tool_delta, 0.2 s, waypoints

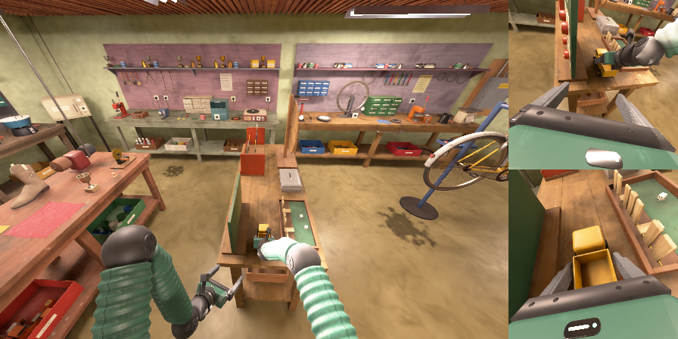R 59 925 600, 3 69 72, 100 0 -5, 88. L -111 795 341, 34 57 74, 91 -1 -41, 105. Base. Head 0 35. Camera 1860, 0 58 82, 100 0 0

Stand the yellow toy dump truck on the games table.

R497501501500500500492 L500500500500500500500 B501500500 E498500
